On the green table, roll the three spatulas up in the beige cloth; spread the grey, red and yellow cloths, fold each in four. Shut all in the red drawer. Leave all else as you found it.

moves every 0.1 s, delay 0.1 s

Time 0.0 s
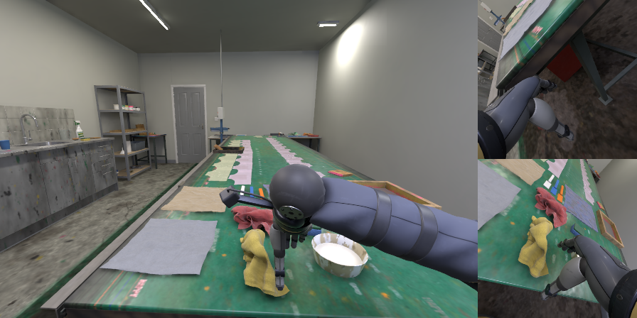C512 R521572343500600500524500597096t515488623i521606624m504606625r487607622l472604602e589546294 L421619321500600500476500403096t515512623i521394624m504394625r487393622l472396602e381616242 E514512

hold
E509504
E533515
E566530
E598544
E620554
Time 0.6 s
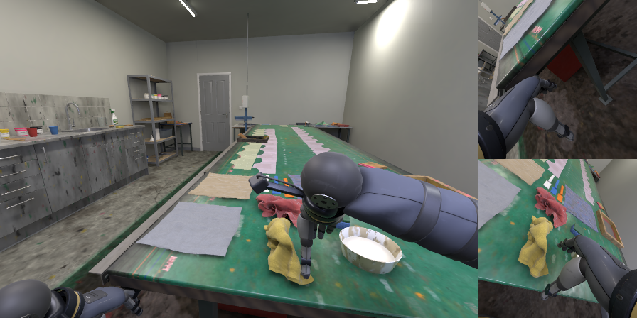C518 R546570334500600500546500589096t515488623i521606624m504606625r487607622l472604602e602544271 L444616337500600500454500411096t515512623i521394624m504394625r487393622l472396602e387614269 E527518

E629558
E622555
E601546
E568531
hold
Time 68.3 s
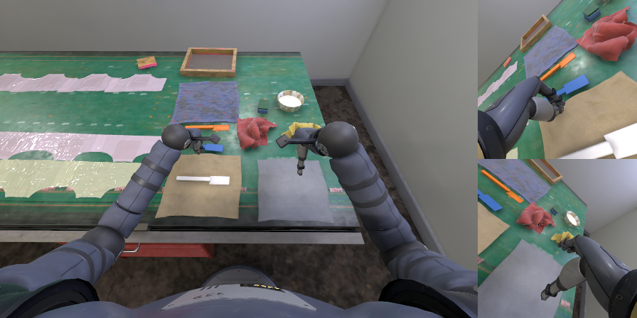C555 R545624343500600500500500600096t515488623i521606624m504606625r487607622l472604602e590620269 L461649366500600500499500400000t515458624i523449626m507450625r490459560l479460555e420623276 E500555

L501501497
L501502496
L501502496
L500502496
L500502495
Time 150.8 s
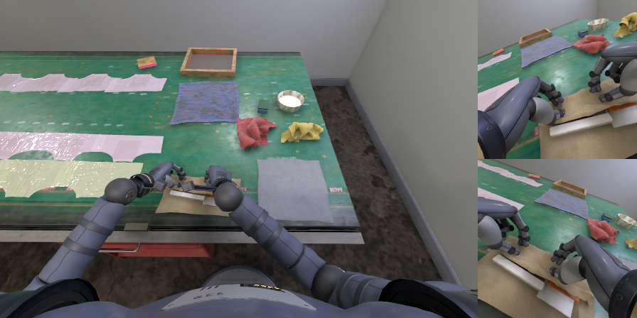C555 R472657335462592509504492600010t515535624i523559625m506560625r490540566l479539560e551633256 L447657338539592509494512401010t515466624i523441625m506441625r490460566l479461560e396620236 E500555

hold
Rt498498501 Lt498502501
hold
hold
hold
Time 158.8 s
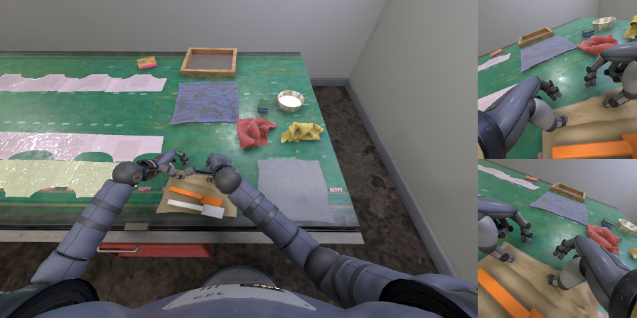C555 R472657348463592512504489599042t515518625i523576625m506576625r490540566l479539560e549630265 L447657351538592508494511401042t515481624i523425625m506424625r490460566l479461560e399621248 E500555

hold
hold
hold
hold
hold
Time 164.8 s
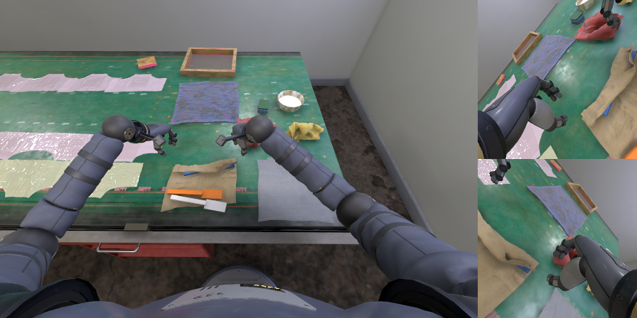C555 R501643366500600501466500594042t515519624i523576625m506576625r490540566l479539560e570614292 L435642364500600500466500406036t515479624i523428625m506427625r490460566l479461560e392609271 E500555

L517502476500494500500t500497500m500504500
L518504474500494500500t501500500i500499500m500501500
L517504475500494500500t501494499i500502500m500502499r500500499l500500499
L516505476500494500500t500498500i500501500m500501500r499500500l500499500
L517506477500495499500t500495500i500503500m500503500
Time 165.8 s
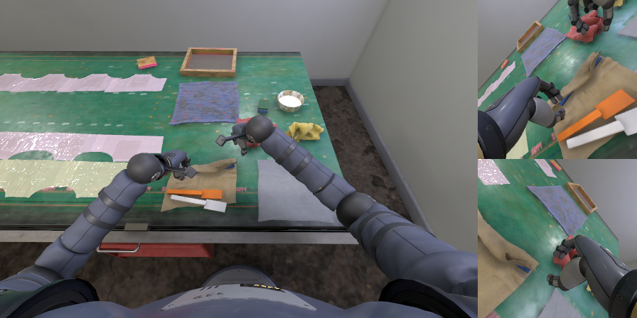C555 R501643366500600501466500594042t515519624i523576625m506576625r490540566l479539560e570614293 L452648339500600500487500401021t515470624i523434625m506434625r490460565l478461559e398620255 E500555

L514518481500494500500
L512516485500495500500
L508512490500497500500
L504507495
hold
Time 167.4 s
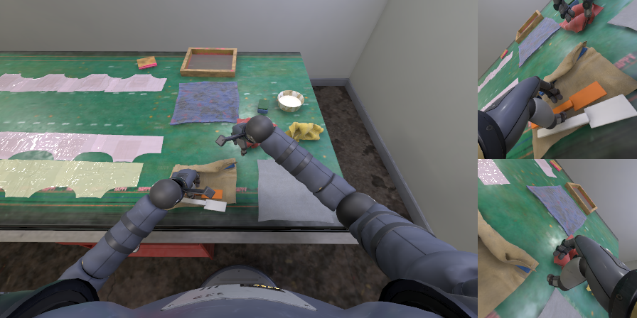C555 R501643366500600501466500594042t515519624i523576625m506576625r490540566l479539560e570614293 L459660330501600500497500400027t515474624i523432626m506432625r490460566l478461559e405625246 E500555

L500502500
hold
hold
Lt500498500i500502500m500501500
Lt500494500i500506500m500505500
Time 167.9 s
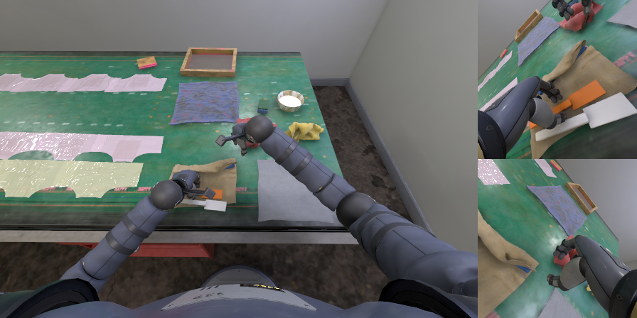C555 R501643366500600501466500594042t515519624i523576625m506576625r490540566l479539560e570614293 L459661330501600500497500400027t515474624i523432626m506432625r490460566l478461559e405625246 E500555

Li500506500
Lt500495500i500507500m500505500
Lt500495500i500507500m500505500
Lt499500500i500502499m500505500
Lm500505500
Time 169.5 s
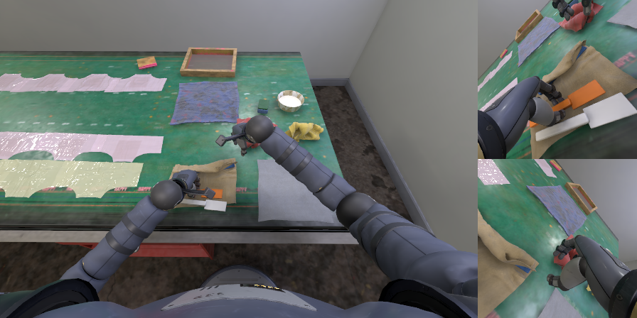C555 R501643366500600501466500594042t515519624i523576625m506576625r490540566l479539560e570614293 L459661330501600500497500400014t514469625i524441626m506440625r490460559l479460554e405625246 E500555

hold
Lr499499498
L500498500
L500495501r500499499l500499499
L501493503
L501494504500499500500t503486496r500498499l500499499
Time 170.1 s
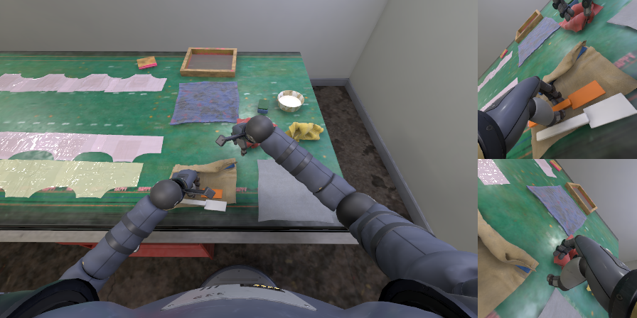C555 R501643366500600501466500594042t515519624i523576625m506576625r490540566l479539560e570614293 L459660330501600500497500400014t514469625i524441626m506440625r490458556l478459552e405625246 E500555

L503496507500498500500
L505498510500497500500
L506500512500496500500
L507500514500495500500
L507499514500495501500
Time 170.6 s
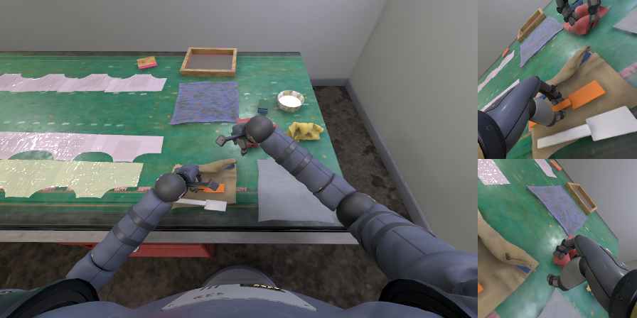C555 R501643366500600501466500594042t515519624i523576625m506576625r490540566l479539560e570614293 L461658335501600500501500400014t515469625i524441626m506440625r490457556l478458551e409627250 E500555

L507499513500495501500
L506501511500496500500
L505502508500497500500
L503504505
L501507504
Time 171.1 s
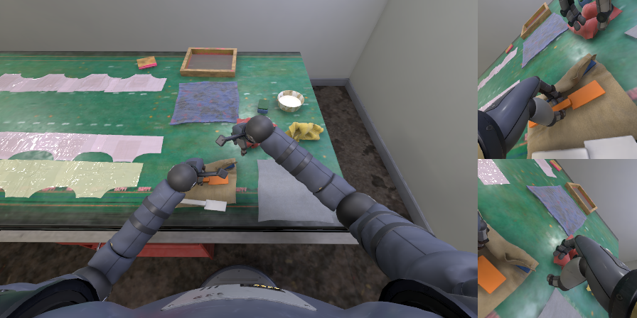C555 R501643366500600501466500594042t515519624i523576625m506576625r490540566l479539560e569614293 L465659341500600500510500400014t515469625i524441626m506440625r490457556l478458551e417629256 E500555

L501505502
L500502501
hold
hold
Lt501486496
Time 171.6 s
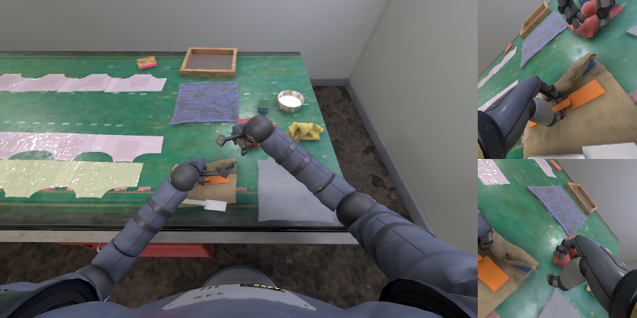C555 R501643366500600501466500594042t515519624i523576625m506576625r490540566l479539560e570614293 L465661343500600500510500400014t515469625i524441626m506440625r490457556l478458551e418629256 E500555

Lt501488497i499507498m500504499r500501501l500500501
Lt501495498i500500499m500499499r500501502l501502503
Lt501502499i500494499m500495500r500504506l501502507
Lt501504500i500493500m500494500r500502509l501502507
Lt501505500i500493499m500494500
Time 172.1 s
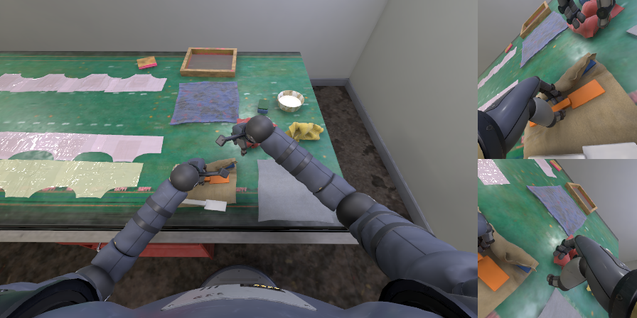C555 R501643366500600501466500594042t515519624i523576625m506576625r490540566l479539560e570614293 L465661343500600500510500400018t515470624i524437625m506437625r490460560l479460556e418629256 E500555

Lt500503500i500497500m500497500
Ll500500501
Lr500500501
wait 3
L501494499t500501500i500499500m500499500
L501488499
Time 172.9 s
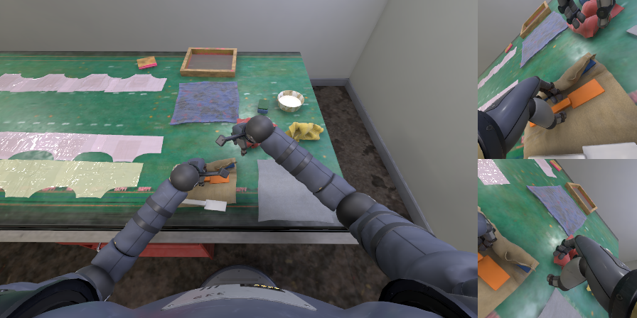C555 R501643366500600501466500594042t515519624i523576625m506576625r490540566l479539560e570614293 L465661343500600500510500400026t515473624i524433625m506433625r490460566l478461559e418629256 E500555

L501486498
L500488495
L499491489500503500500
L498495483500506500500
L497497478500509500500
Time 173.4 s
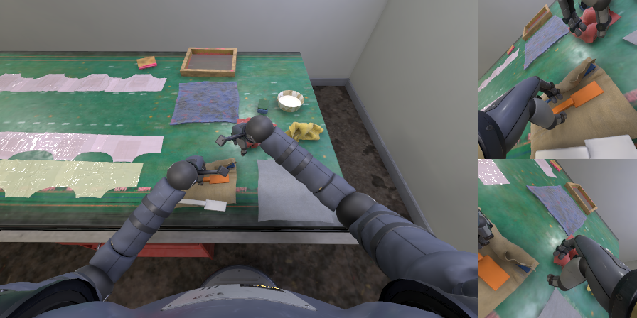C555 R501643366500600501466500594042t515519624i523576625m506576625r490540566l479539560e569614292 L465655340500600500508500400027t515474624i524432625m506432625r490460566l478461559e416628256 E500555

L496498475500510500500e476493484
L496499475500509500500
L497500477499509499500
L497504478499508499500
L497507480500507500500
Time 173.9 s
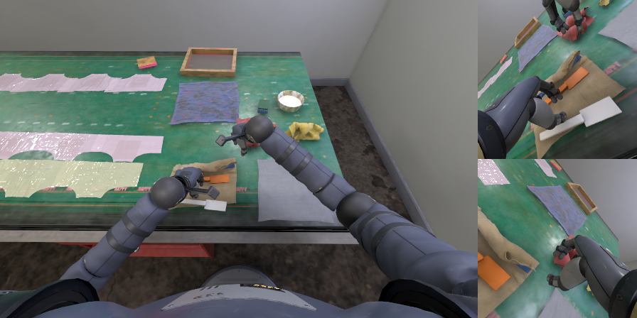C555 R501643366500600501466500594042t515519624i523576625m506576625r490540566l479539560e570614293 L464654327500600500491500400028t515474624i524432625m506432625r490460566l478461559e405625247 E500555

L498507484500506500500
L499506489500505500500
L500503494
R500500500 L500501498
hold
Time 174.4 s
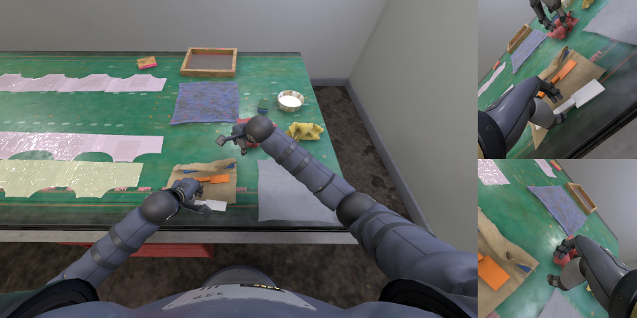C555 R501643366500600501466500594042t515519624i523576625m506576625r490540566l479539560e570614293 L463657320500600500481500402028t515474624i524432625m506432625r490460566l478461559e399622241 E500555

hold
L500503500500498500500
L500505500500497500500
L501506500500497500500
L501506500500497500500
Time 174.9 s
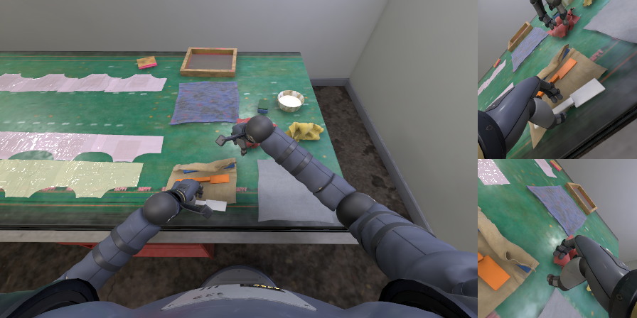C555 R501643366500600501466500594042t515519624i523576625m506576625r490540566l479539560e570614293 L463659320500600500484500401028t515474624i524432625m506432625r490460566l478461559e401623240 E500555

L500507500500497500500
L500506500500497500500
L500503500500498500500
hold
hold
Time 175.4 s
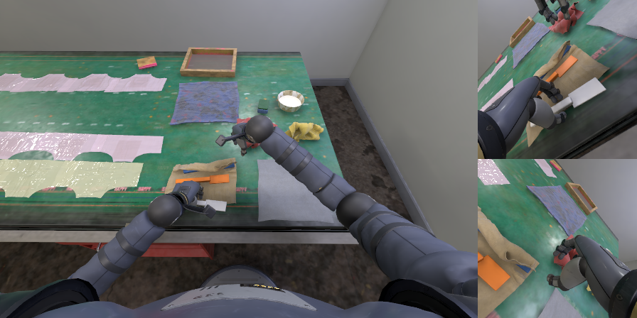C555 R501643366500600501466500594042t515519624i523576625m506576625r490540566l479539560e570614293 L463661320500600500488500401028t515474624i524432625m506432625r490460566l478461559e402624239 E500555

Lt500496500i500504500m500504500
Li500505500
Lt500496500i500505500m500505500
Lt500496500i500505500m500505500
Li500505500m500505500
Lt500497500i500506500m500505500
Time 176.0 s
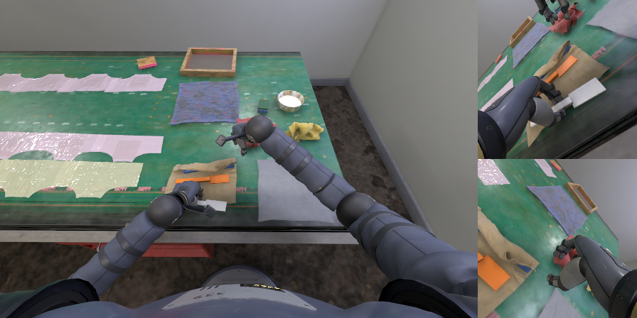C555 R501643366500600501466500594042t515519624i523576625m506576625r490540566l479539560e570614293 L463661320500600500488500401017t515470624i524438626m506438625r490460566l478461559e403624239 E500555

Lt500498499i499502499m500501499
Lt501492498i499502499m500502499r500500498l501500499
Lt501488496i499503498m500503498r500500497l501500497
Li499505498m500504498
Lt501489497i499506498m500506498r500500497l501500497
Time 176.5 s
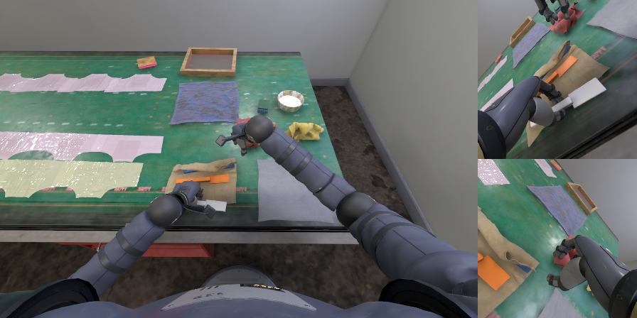C555 R501643366500600501466500594042t515519624i523576625m506576625r490540566l479539560e570614293 L463661320500600500488500401014t515468624i524439625m506439625r490460563l479461557e403624238 E500555

Li499507498r500500497
Ll500500498
Lr500500497l500500498
hold
Li499505499m499505498r500499497l500499498
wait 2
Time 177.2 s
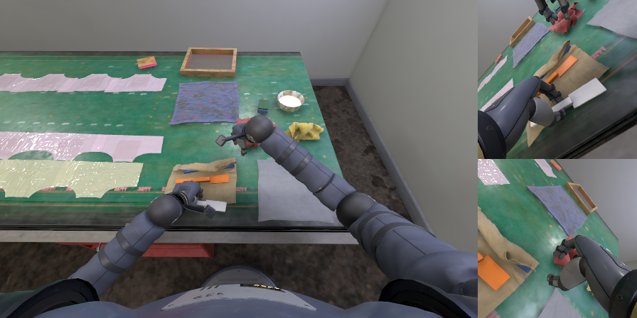C555 R501643366500600501466500594042t515519624i523576625m506576625r490540566l479539560e570614293 L463661320500600500488500401014t515469624i524440625m507440625r490460559l479460553e403624238 E500555

L500496500i499507498r499499498l500499499
L501492500
L501489501
L501489501r500498499l500499499
L501491503500499500500
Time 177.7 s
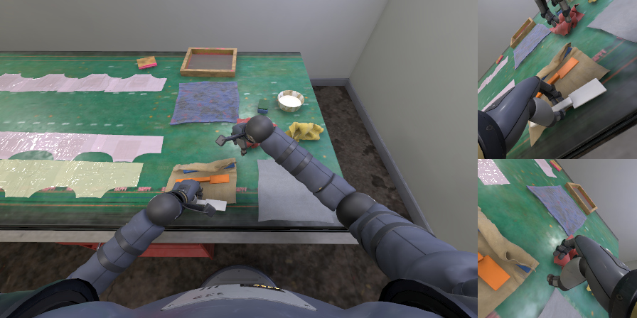C555 R501643366500600501466500594042t515519624i523576625m506576625r490540566l479539560e570614293 L463658320500600500488500401014t515469624i524440626m506440625r490458556l478459552e403624239 E500555

L501493507500498500500
L501495510500497500500
L501496513500496500500
L501497516500495500500
L501498516500495500500
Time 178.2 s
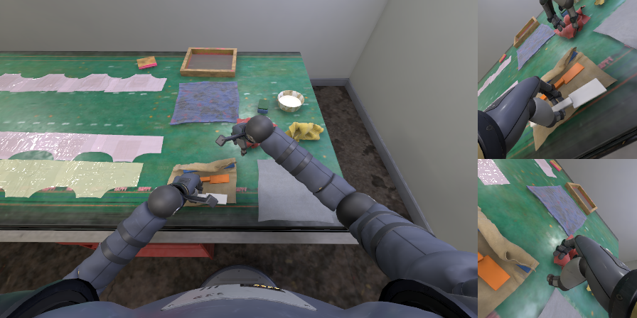C555 R501643366500600501466500594042t515519624i523576625m506576625r490540566l479539560e570614293 L463654324500600500493500400014t515469624i524440626m506440625r490457556l478458551e406626244 E500555

L501498516500495500500
L501498516500496500500
L502499515500496500500
L502500514500496500500
L501501513500497500500
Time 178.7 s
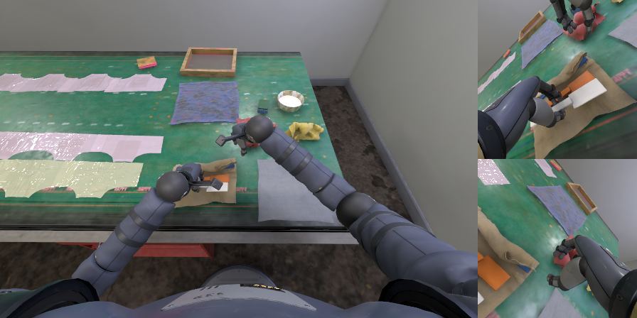C555 R501643366500600501466500594042t515519624i523576625m506576625r490540566l479539560e570614293 L464654333501600500502500400014t515469624i524440626m506440625r490457556l478458551e412628251 E500555

L501502513501497500500
L502503513501497500500
L502503513500497500500
L502503511
L501503508500499501500
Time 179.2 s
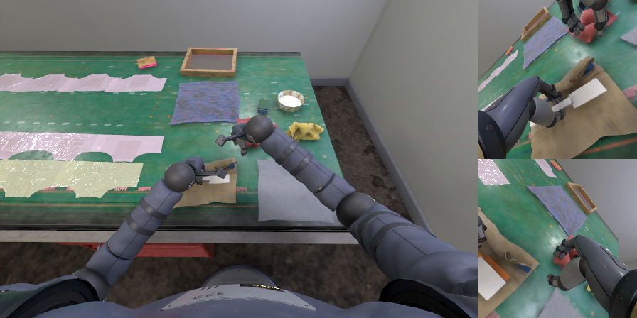C555 R501643366500600501466500594042t515519624i523576625m506576625r490540566l479539560e570614293 L465655341501600500508500400014t515469624i524440626m506440625r490457556l478458551e417629256 E500555

hold
L500500501500499500500
Le497499501
hold
hold
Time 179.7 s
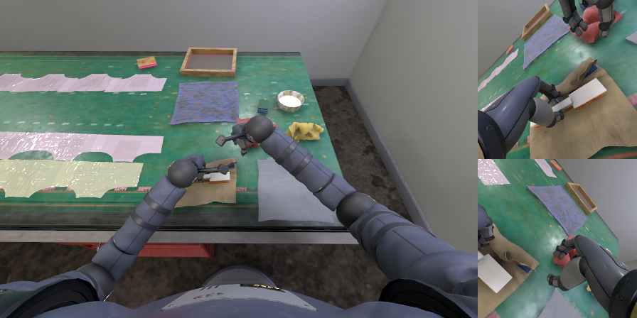C555 R501643366500600501466500594042t515519624i523576625m506576625r490540566l479539560e570614293 L465656343500600500509500400014t515469624i524440626m506440625r490457556l478458551e418629258 E500555

hold
L500502499
L500503499
L500504499
L500504500
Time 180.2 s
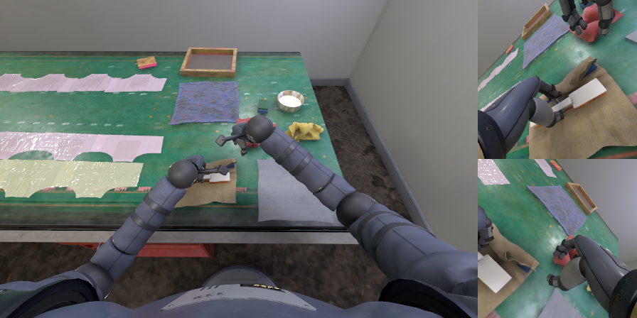C555 R501643366500600501466500594042t515519624i523576625m506576625r490540566l479539560e569614293 L465657343500600500509500400014t515469624i524440626m506440625r490457556l478458551e417628257 E500555

hold
hold
L500501500t501491498i499504499m500504499
Lt500497499i500502499m500501499
Lt500501500i500499500m500499500
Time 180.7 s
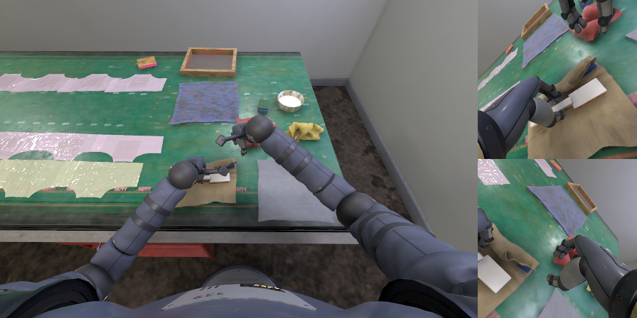C555 R501643366500600501466500594042t515519624i523576625m506576625r490540566l479539560e569614293 L465658343500600500509500400014t515469624i524440626m506440625r490457556l478458551e417629257 E500555

Lt500502500i500498500m500498500
Lt500503500i500496500m500496500
Lt500504500i500496500m500495500
Lt500503500i500494500m500495500r500502504l500502503
Lt500501500l500501503
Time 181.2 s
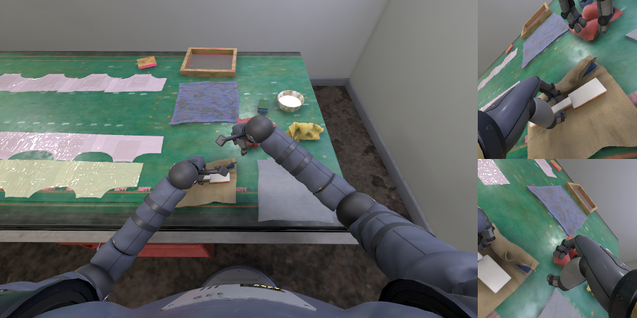C555 R501643366500600501466500594042t515519624i523576625m506576625r490540566l479539560e570614293 L465658343500600500509500400023t515474624i524436626m506435625r490457556l478458551e417629257 E500555

Lr500502507l501502505
Lr500500504l501501503
Lr500500502
Lr500500502l500500502
hold
Lr500500502l500500502
Lr500500502l500500502
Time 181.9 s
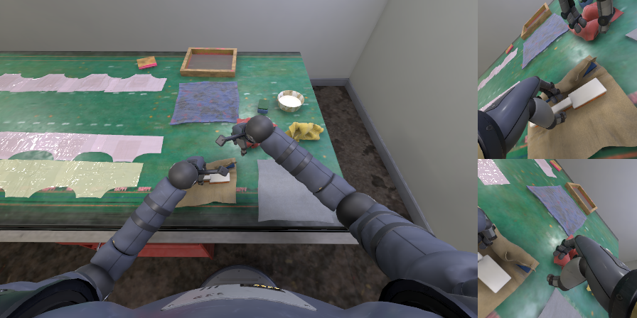C555 R501643366500600501466500594042t515519624i523576625m506576625r490540566l479539560e570614293 L465658343500600500509500400027t515474624i524432626m506433625r490459564l478460558e417629257 E500555

hold
Ll501500501
Rt500504500i500496500m500496500 L500499500t500503500i500497500m500497500
R500501499t500505500i500495500m500495500 L500493500
R499502499 L500487500
R499503498t500505499m500498499l500500499 L500485501
R498503497t500501500m500499500l500501500 L499485502
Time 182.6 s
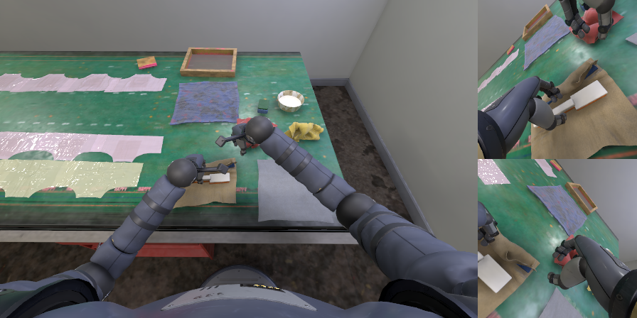C555 R500644365500600501466500594033t515523624i523571625m506571625r490540566l479539560e569614292 L465654343500600500509500400032t515477624i524429626m506430625r490459566l479460559e417628258 E500555

R498503497t500504500i500498500m500498500r500500499l500500499 L495488504500502500500
R498503498t500498500i500501500m500501500r499500500l501500500 L490492506500503500500
R498503498t500498500i501500500m500501500r499500500l501500500 L484495508500505500500
R498503497m500501500r500500501 L480497509500507500500
R497503497 L477498510500507500500
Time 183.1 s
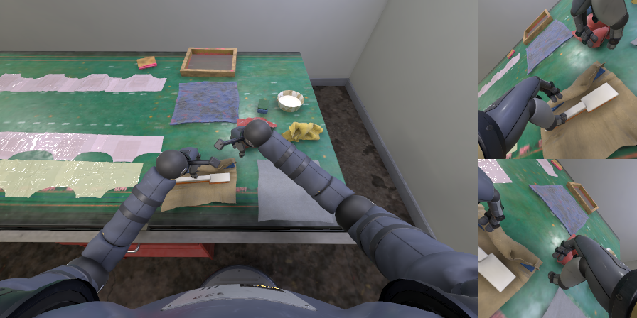C555 R499646364500600501466500594032t515523624i524571625m506571625r490540566l479539559e569615291 L459649346500600500502500400033t515477624i524429626m506430625r490459566l479460559e412625261 E500555

R497503497 L475498510500508500500
R498503497i499500500 L475498510500508500500
R498503497 L476499510500507500500
R498504497 L478500509500506500500
R498504497 L480501508500506500500
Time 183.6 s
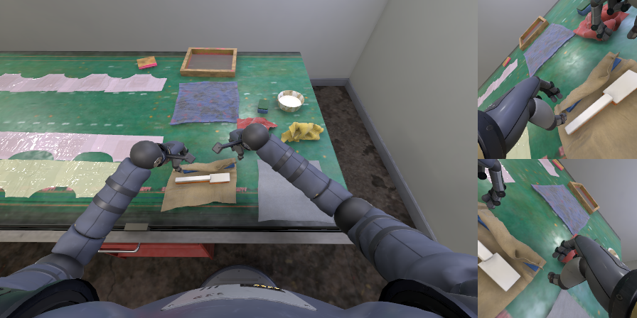C555 R498647362500600501466500594033t515523624i524571625m506571625r490540566l479539559e568616290 L446649352500600500489500401033t515477624i524429626m506430625r490459566l479460559e402621262 E500555

R499505497 L480503508500506500500
R499505498 L481504508501505499500
R499504498 L484503507501504499500
R499503498 L488503504500503500500
L494501502
